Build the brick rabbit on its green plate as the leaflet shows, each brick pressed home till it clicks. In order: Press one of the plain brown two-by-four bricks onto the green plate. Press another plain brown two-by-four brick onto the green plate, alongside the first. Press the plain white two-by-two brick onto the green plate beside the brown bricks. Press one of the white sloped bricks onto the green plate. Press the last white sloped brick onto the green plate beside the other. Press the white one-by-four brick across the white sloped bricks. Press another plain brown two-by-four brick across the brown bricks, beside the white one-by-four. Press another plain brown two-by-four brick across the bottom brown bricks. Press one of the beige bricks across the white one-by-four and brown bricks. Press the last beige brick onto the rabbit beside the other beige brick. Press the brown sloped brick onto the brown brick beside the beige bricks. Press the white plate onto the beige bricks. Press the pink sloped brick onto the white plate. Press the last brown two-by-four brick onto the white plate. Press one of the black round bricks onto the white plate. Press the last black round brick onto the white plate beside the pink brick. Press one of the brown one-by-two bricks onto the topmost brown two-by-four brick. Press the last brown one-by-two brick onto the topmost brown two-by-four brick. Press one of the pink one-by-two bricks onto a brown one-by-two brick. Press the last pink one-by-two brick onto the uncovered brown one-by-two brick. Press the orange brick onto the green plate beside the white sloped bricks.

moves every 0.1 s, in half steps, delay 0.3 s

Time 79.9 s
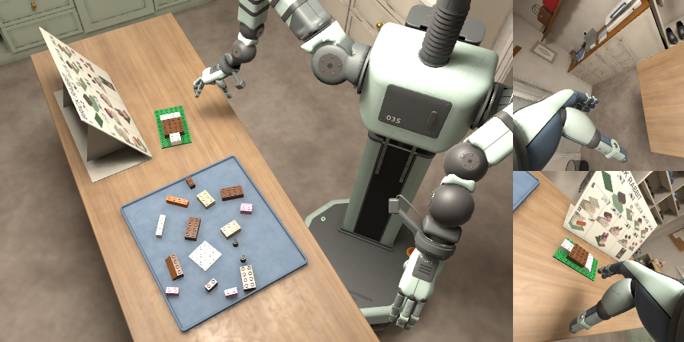C555 R465792526500600500400500508080t513490603i520589604m505590606r491534556e501675525 L564724338501600501542499591081t513510603i518411604m503411605r489410602e628652401

hold
hold
R498500486t500502501i500498501m500497500
R492502466t500505501i500494501m500494499
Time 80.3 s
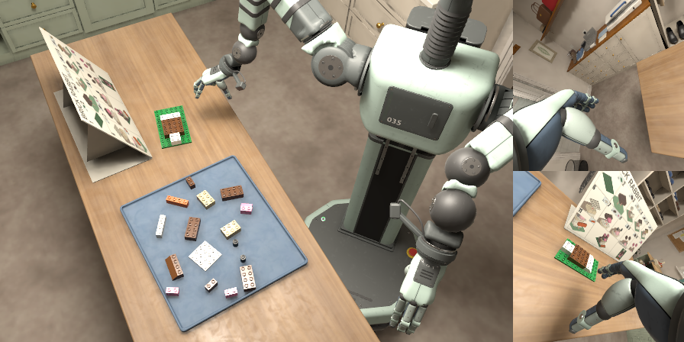C555 R465792525500600501400500508080t513490603i520589604m505590606r491534556e501675525 L564724336500600501541499591081t513510603i518411604m503411605r489410602e628652401

R481504440t500508501i500491501m500491500
R473506416t500511501i500490501m500489500
R467510394t500510500i500490500m501489500
R461512380i500489500m501488500
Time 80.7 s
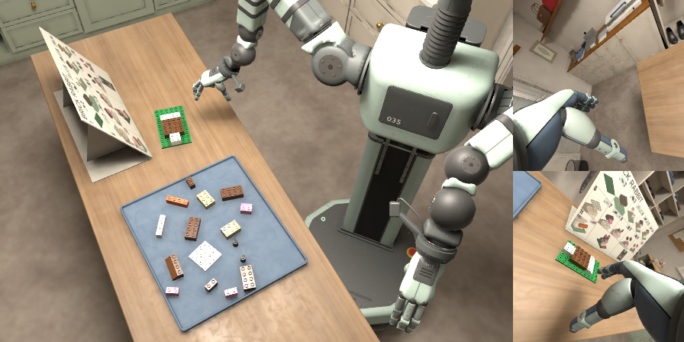C555 R464792522500600500400500508080t513491604i520587605m505587606r491534556e500675525 L564724337500600501541499591081t513510603i518411604m503411605r489410602e628652401

R459510374i500490500m500489500
R457510374t499503498i500490500m500489500e448556471
R457510374t499506500i500496500m500495500e444574467
R459510374t500509500i500495500m500496500
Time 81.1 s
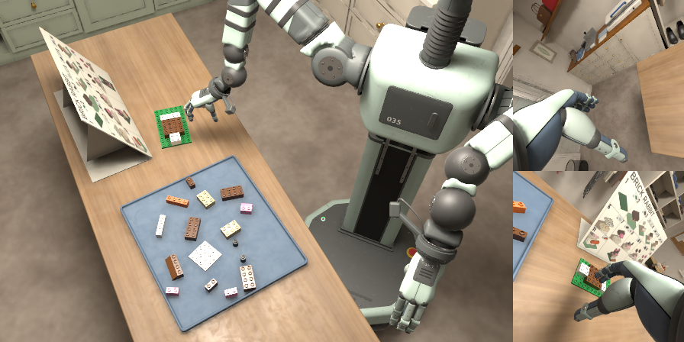C555 R457794501500600500400500508058t513504606i520574606m505574605r491534556e494679520 L564724336500600501541499591081t513510603i518411604m503411605r489410602e628652401

R459510374t500502500i500498499
R459510374t500505500i500495499m500496499r500500498
R459514376t500501500i500499500m500499500r500500499
R461516378t500505500e471622424
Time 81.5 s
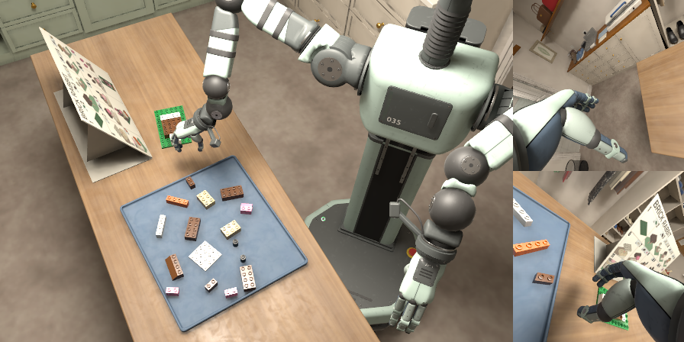C555 R448797474500600500400500509044t512509605i520565606m505565605r491534556e483693514 L564724336500600501541499591081t513510603i518411604m503411605r489410602e628652401

R463518380500500500500i500499500m500499500e481592402
R461516374t500508499i500497499m500497499r500500499e485568388
R469518392t500502500i500501500m500501500r500500501e495554400
R477524428500500502500e501536430
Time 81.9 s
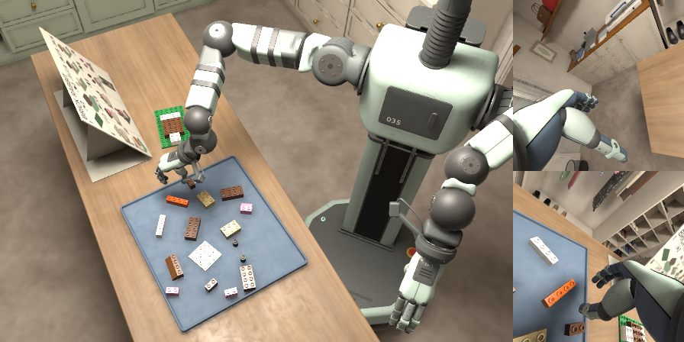C555 R440800449501600500400501509038t513512605i520563605m505563605r491534555e476720504 L564724336501600501541499591081t513510603i518411604m503411605r489410602e628652401

R488524460t500498500e504526458
R494520484m500501500
R500512498t500499500
R502504500
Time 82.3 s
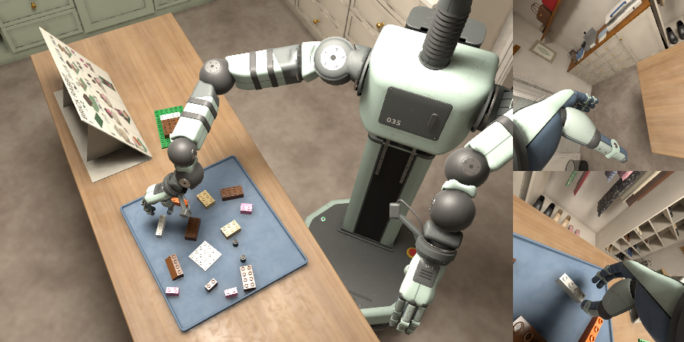C555 R433804427501600500400501509033t513517604i520563605m505563605r491534555e475731484 L564724336501600501541499591081t513510603i518411604m503411605r489410602e628652401

hold
hold
hold
hold
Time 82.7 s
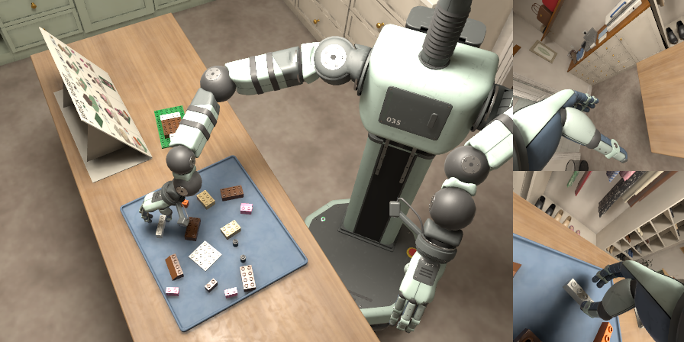C555 R432808425500600500400500509035t512515604i520563605m505564605r491534556e475733482 L564724337500600501541499591081t513510603i518411604m503411605r489410602e629652401

hold
R506510496500502502500t500503500i500496500m500497500
R508522492t500505500i500495500m500495500
R508528494500502500500i500495500
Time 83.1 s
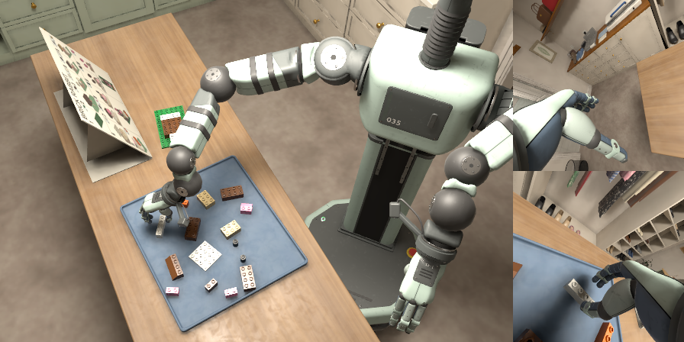C555 R432808424500600500400500509036t512515604i520563605m505564605r491534556e475733482 L564724336500600501541499591081t513510603i518411604m503411605r489410602e629652401

R504522498500502500500t500504500i500495500m500495500
R504512500t500504500i500495500m500495500
Rt500504500i500495500m500495500
Rt500504500i500494500m500495500
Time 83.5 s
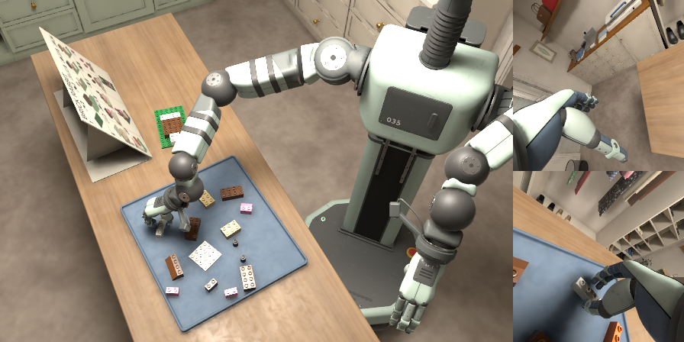C555 R433812423500600500401500510027t513519604i520559605m505559605r491534556e476735480 L564724336500600501541499591081t513510603i518411604m503411605r489410602e628652401

R502498502t500504500i500494500m500495500
Rt500504500i500494500m500495500
Rt500505500m500495500
Rt500501499i500498499m500499499
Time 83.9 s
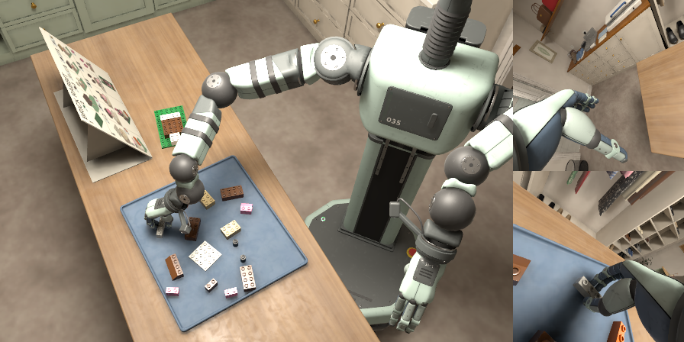C555 R433813423500600500401500511017t513523604i520552606m505553605r491534556e476736479 L564724337500600501541499591081t513510603i518411604m503411605r489410602e628652401

Rt501509497i499495498m500497498r500500499
Rt501516494i498491496m499493496r500500497
Rt502521493i498490496m499491496
Rt502519493
Rr500500498
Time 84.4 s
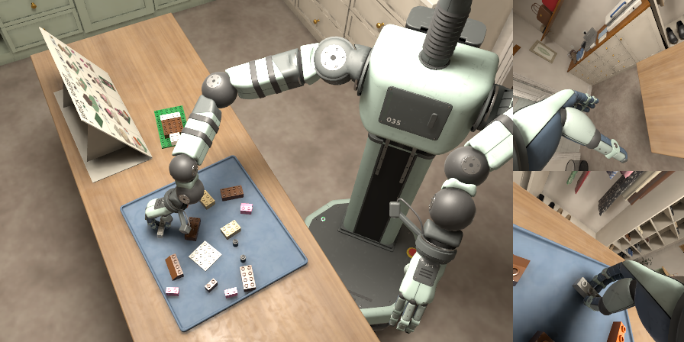C555 R433813423500600500401500511013t513525604i520550606m506551605r491534556e476736479 L564724336500600501541499591081t513510603i518411604m503411605r489410602e628652401

Rr500500498
R502494502i498490496r500500498
R502482502
R504466504500504500500r500500498
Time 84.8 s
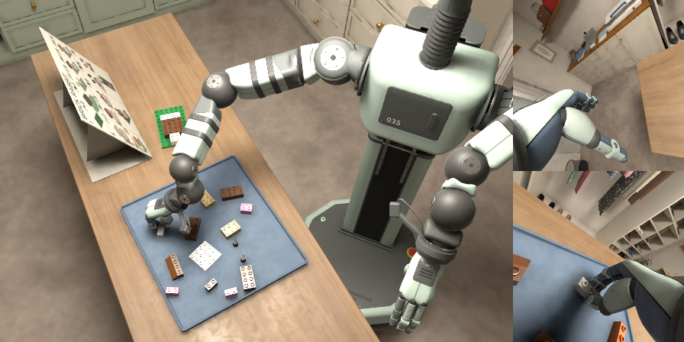C555 R433814423500600500401500511010t512527604i520549605m505550605r491534553e476736479 L564724336500600501541499591081t513510603i518411604m503411605r489410602e628652401

R504452528500514500500
R503444558500524500500
R501452596500536500500r500501498e492464538
R501468620500542500500e493454548
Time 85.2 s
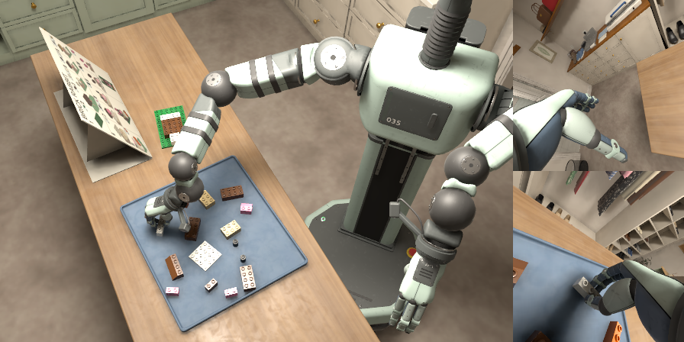C555 R433811424500600500401500512010t512527604i520549605m505550605r491534551e475735480 L564724336501600501541499591081t513510603i518411604m503411605r489410602e628652401

R501480634500546500500e495444552
R501488636500548500500e499448552
R503492636500548500500r500501499e503458556
R505498628500544500500e509474552
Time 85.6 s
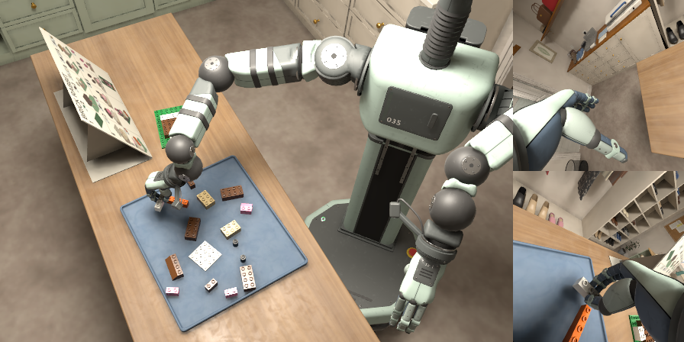C555 R432802441500600500406500534010t512527604i520549605m505550605r491535548e474727488 L564724336500600501541499591081t513510603i518411604m503411605r489410602e628652401

R505500590500530500500e506486536
R502498544500516500500e504496514
R502498518500508500500e500500504
R502498516502506500500e498500502
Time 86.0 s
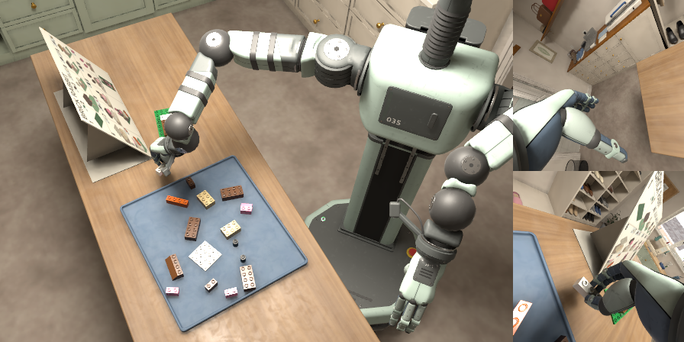C555 R432800469500600500422500563010t512527604i520549605m505550605r491536547e475718500 L564724336500600501541499591081t513510603i518411604m503411605r489410602e628652401

R504498518502506500500e500498504
R504498518500506500500e502498506
R504498518500506500500e502498506
R502498518500504500500e500500506
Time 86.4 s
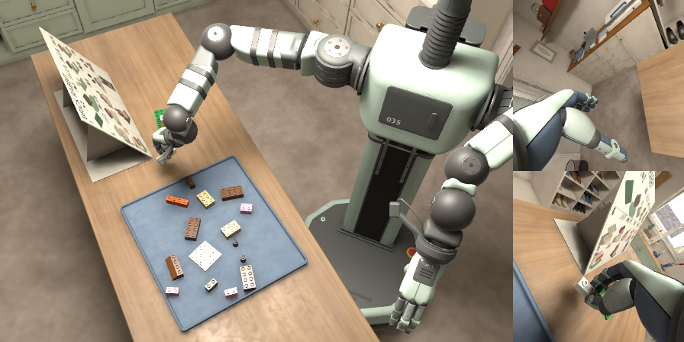C555 R432800475500600500428500570010t512527604i520549605m505550605r491536547e476717503 L564724336500600501541499591081t513510603i518411604m503411605r489410602e628652401

R502498518500504500500e502500506
R502498516500506500500e500500506
R502498516500506500500e500500504
R504500516500506500500e500500504
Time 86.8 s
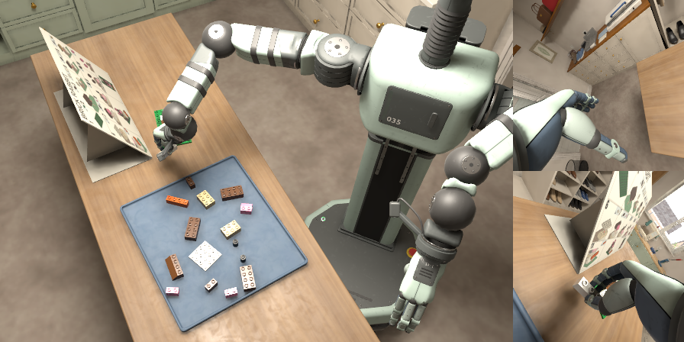C555 R432800479500600500431500573010t512527604i520549605m505550605r491536547e476717505 L564724337500600501541499591081t513510603i518411604m503411605r489410602e628652401

R508504510500504498500e500500498
R510508502e498502494
R506504506500504498500e500502498
R502496526500510500500e504500510
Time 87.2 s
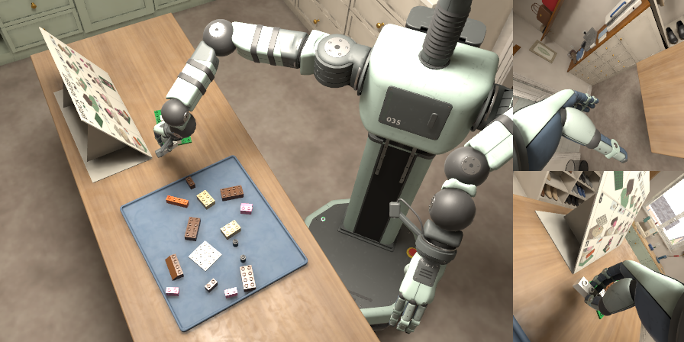C555 R432800482500600500434500575010t512527604i520549605m505550605r491536547e477717506 L564724336500600501541499591081t513510603i518411604m503411605r489410602e628652401

R501494560500520500500e494414472 Le496502498
R501496586500528500500e504452510
R497494612502536502500e506450516
R492490642502548502500e485356406
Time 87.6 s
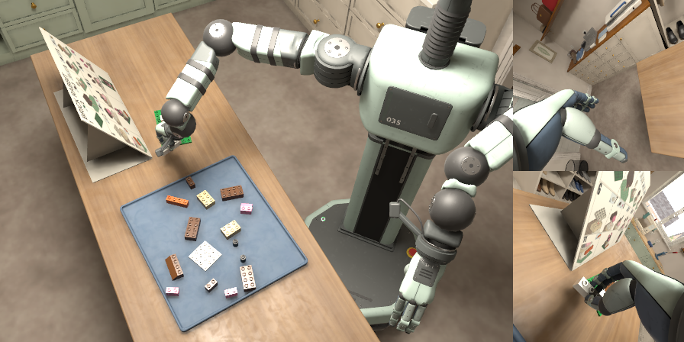C555 R433801485501600500437501578010t512527604i520549605m505550605r491536547e477717507 L564724336500600501541499591081t513510603i518411604m503411605r489410602e628652401

R492492660502554502500e483368404
R490498652502552502500e477394392
R487504628504544500500e473424386
R487516594504532498500e471460392
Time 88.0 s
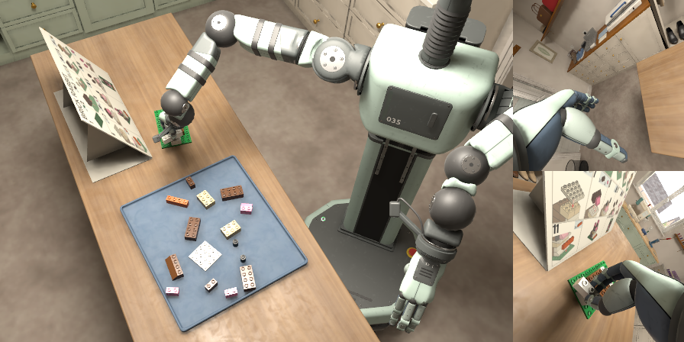C555 R434804498503600498450503587010t512527604i520549605m505550605r491536547e478712511 L564724336500600501541499591081t513510603i518411604m503411605r489410602e629652401

R493526562e473488406
R498528538
R502520520502506496500
hold
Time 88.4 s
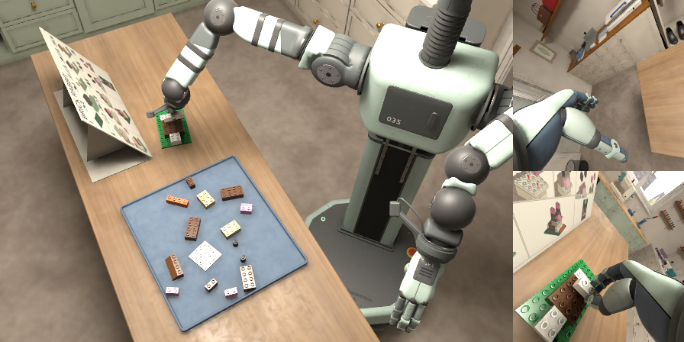C555 R433804518499600498470502596010t512527604i520549605m505550605r491536547e478701506 L564724337500600501541499591081t513510603i518411604m503411605r489410602e629652401

hold
hold
hold
hold
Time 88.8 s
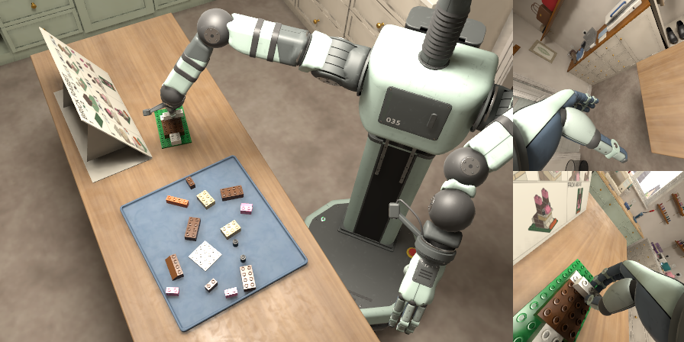C555 R432807522501600499476501597010t512527604i520549605m505550605r491536547e475702497 L564724336501600501541499591081t513510603i518411604m503411605r489410602e629652401

hold
R504498502
hold
hold
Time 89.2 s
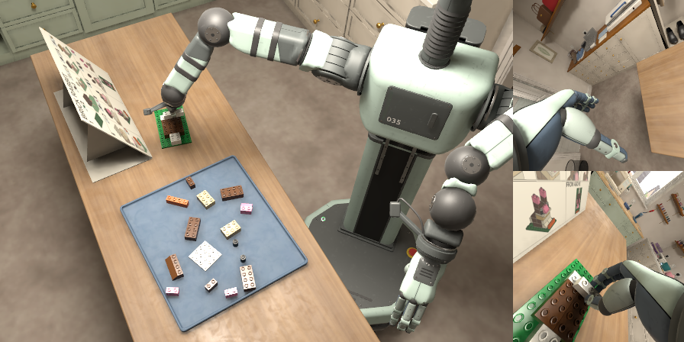C555 R432807523501600499476501597010t512527604i520549605m505550605r491536547e475702497 L564724336500600501541499591081t513510603i518411604m503411605r489410602e629652401

hold
hold
hold
hold
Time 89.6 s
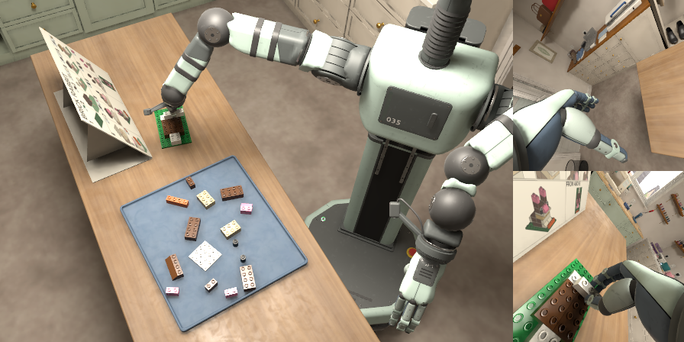C555 R433807523501600499476501597010t512527604i520549605m505550605r491536547e475702497 L564724336500600501541499591081t513510603i518411604m503411605r489410602e629652401

hold
R504488502
R502476502
R494460506494500500500
R490456510490502500500
R488484512490502500500
R488518510492502500500
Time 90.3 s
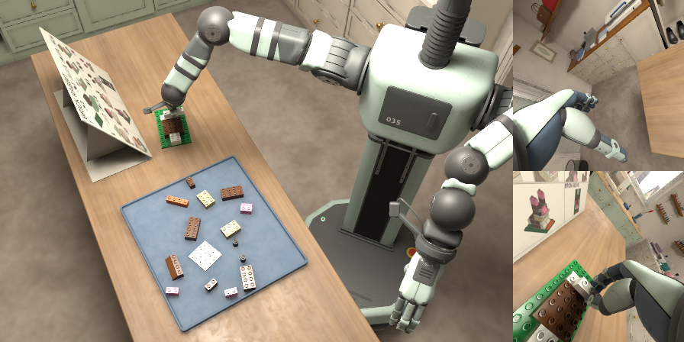C555 R432805523501600499476501597010t512527604i520549605m505550605r491536547e476700497 L564724336501600501541499591081t513510603i518411604m503411605r489410602e629652401

R492532506
R498524504498500500500
hold
R504500500
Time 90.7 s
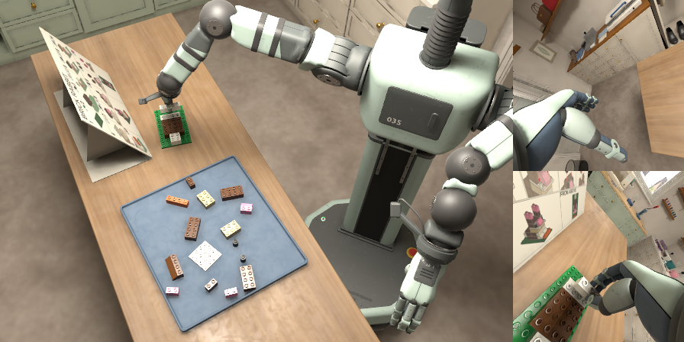C555 R430803524502600493477507597010t512527604i520549605m505550605r491536547e476697498 L565724336500600501541499591081t513510603i518411604m503411605r489410602e629652401

hold
hold
hold
Rt502517494i498489496
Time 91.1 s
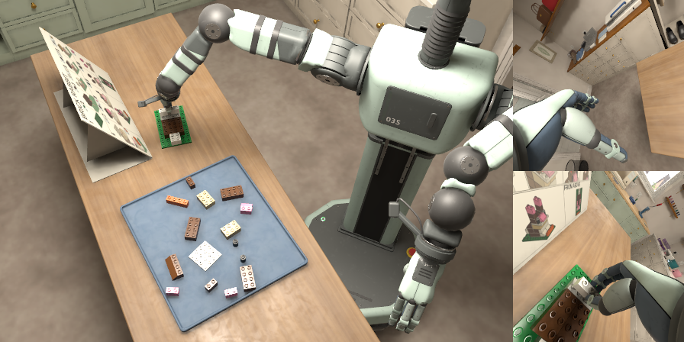C555 R429806525502600492477508597010t512527604i520549605m505550605r491536547e476701500 L564724336501600501541499591081t513510603i518411604m503411605r489410602e629652401

hold
hold
hold
R502502500
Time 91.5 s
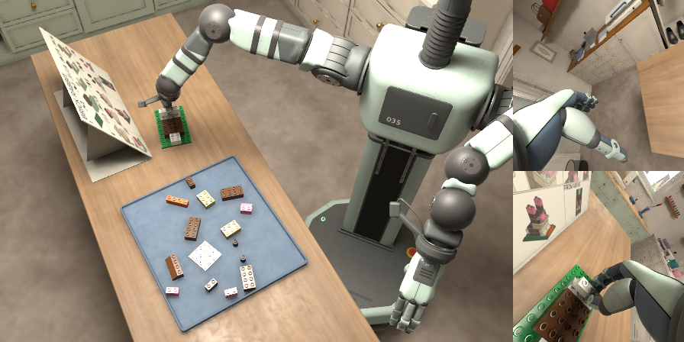C555 R429806525502600492477508597010t512527604i520549605m505550605r491536547e476701500 L564724336500600501541499591081t513510603i518411604m503411605r489410602e629652401

R502506500498500502500
R504510502
R504510502
R502506500
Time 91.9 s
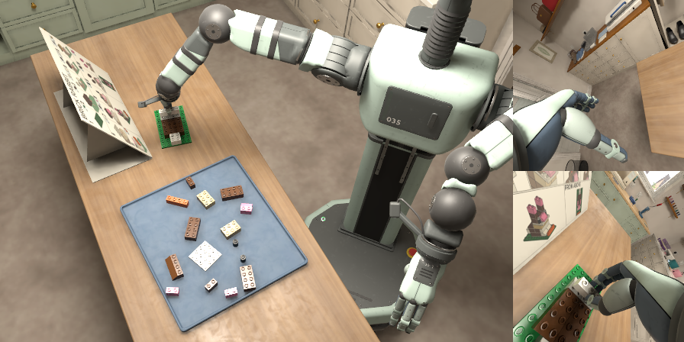C555 R429807524501600492477508597010t512527604i519549605m505550605r491536547e476701500 L564724336500600501541499591081t513510603i518411604m503411605r489410602e629652401

R502504502
R504506502e498508496
R504508502
R504510500
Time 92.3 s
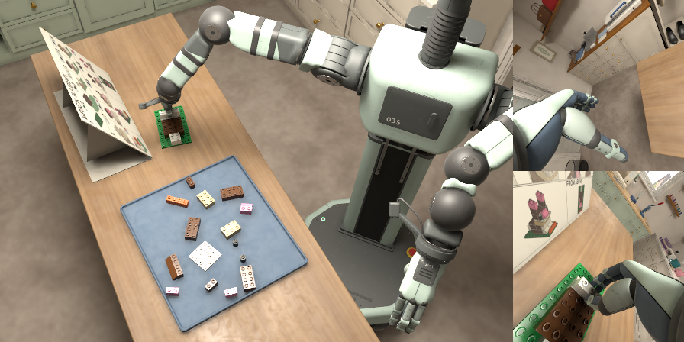C555 R429809524501600491477509597010t512527604i519549605m505550605r491536547e476703501 L564724336500600501541499591081t513510603i518411604m503411605r489410602e629652401

R506514500
R506518502
R506520502
R506516502
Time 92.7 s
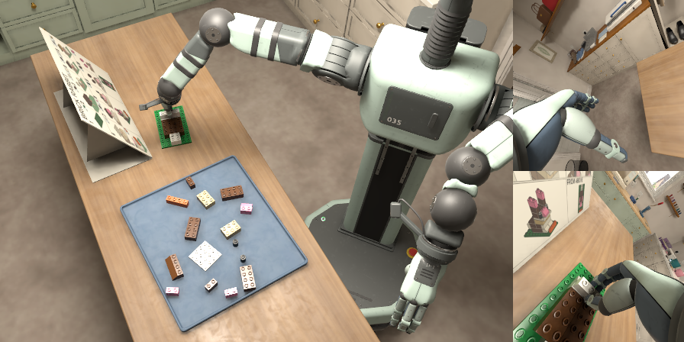C555 R429810525500600492477508597010t512527604i519549605m505550605r491536547e476704500 L565724336500600501541499591081t513510603i518411604m503411605r489410602e629652401

hold
hold
hold
Re504512516
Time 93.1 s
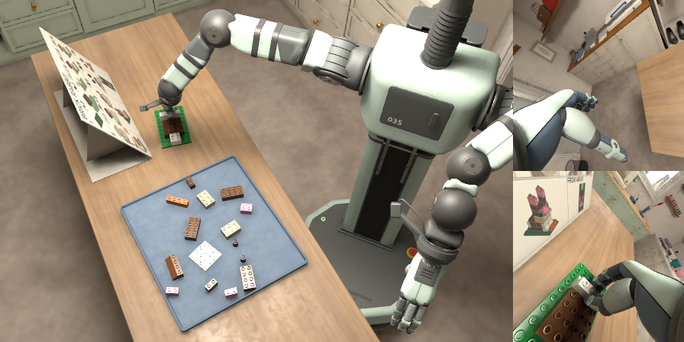C555 R429811525500600492477508597010t512526604i519548605m505549604r491536547e475706501 L565724336500600501541499591081t513510603i518411604m503411605r489410602e628652401

Re506516524
Re506520526
R506514502e506522524
Re506522522
R508512502e506518520
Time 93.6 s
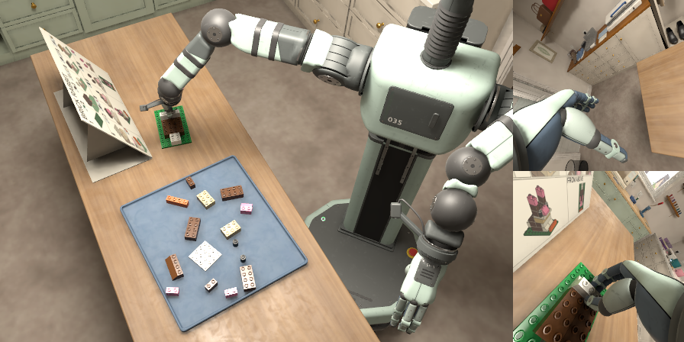C555 R429811525500600492477508597010t512525604i519548605m505549604r491536547e476707503 L565724336500600501541499591081t513510603i518411604m503411605r489410602e628652401

R508512502t502519494i499492497m500494498e506518520
R508514504e504520516
Re504520514
hold
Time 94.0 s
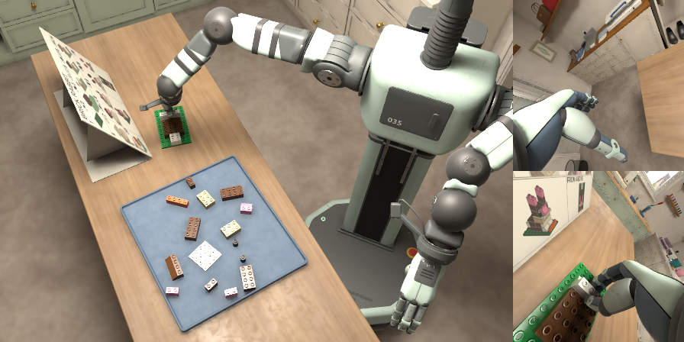C555 R429811525500600491477508597010t512525604i519548605m505548604r491536547e477708507 L565724336500600501541499591081t513510603i518411604m503411605r489410602e628652401

hold
R508514504e502516508
Re504518514
R508514504
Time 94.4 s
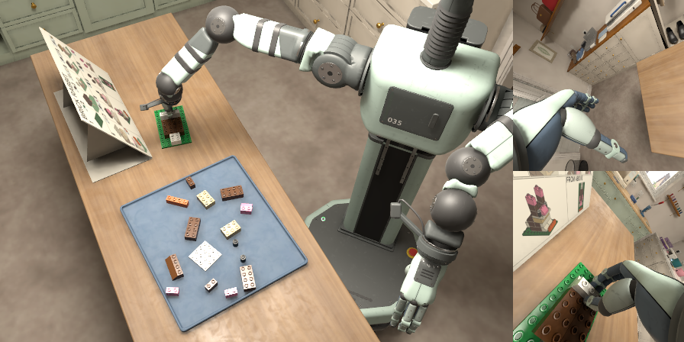C555 R429811524500600491477509597010t512525604i519547605m505548604r491536547e478710510 L565724336500600501541499591081t513510603i518411604m503411605r489410602e628652401

R508514504500500498500
Re502516504 Le498504498
hold
R508514502
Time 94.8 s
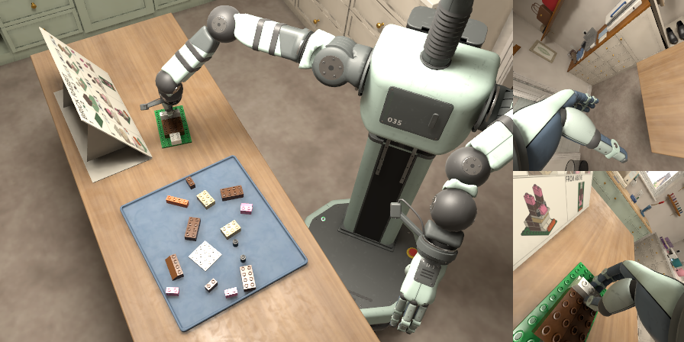C555 R429811524500600491476509597010t513525604i519547605m505548604r491536547e479711512 L565724336500600501541499591081t513510603i518411604m503411605r489410602e628652401

R508516502500500498500e502518504 Le498502496
Re502518504
hold
R508516500e500516500 Le498502498
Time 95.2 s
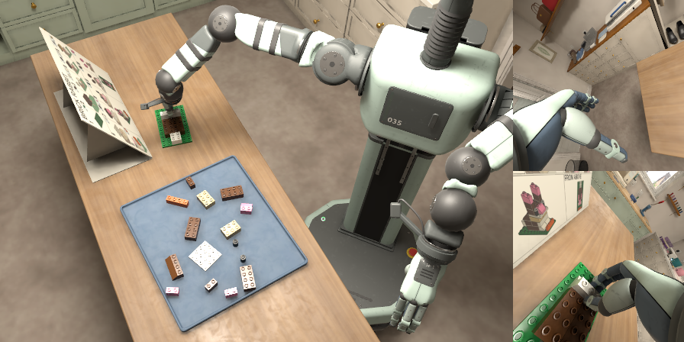C555 R429811525500600491477509597010t513525604i519547605m505548604r491536547e479712513 L565724336500600501541499591081t513510603i518411604m503411605r489410602e628652401

Re502516502
R506510498t501512497i499496499m500497499
R504502496t500501500i500499500m500499500
R502496496t500499500i500501500m500501500
